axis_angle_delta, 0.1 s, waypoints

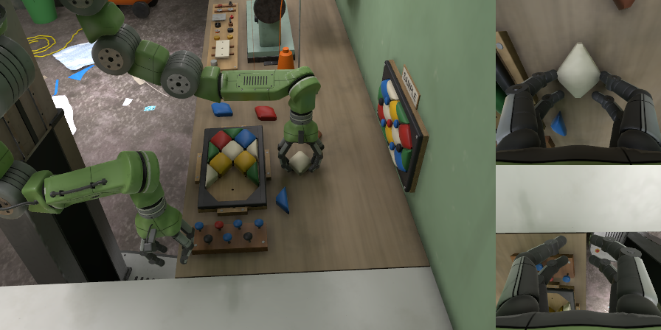R 320 -195 870, 10 0 -100, -98 -16 -10, 34, tips 18 -25 146, 18 25 147, -18 25 147, -18 -25 147. L 571 201 800, 1 -10 -99, 100 9 0, 60, tips 18 38 146, 18 -38 146, -18 -31 146, -18 31 146. Base. Camera 643 -774 1704, -17 72 -68, 98 17 -6

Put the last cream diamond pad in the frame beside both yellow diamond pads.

right position: 0.0 0.1 0.0; rotation: -0.96 -0.24 -0.17 0.4; thumb: 0.0 0.0 0.0; index: 0.0 0.0 0.0; middle: 0.0 -0.1 -0.1; ring: 0.0 0.0 0.0
left position: 0.0 0.0 0.5; gripper: 4.6; thumb: 0.0 -0.5 0.0; index: 0.0 0.7 -0.1; middle: 0.0 0.0 0.1; ring: 0.0 0.0 0.1
base: 0.0 0.0 0.0
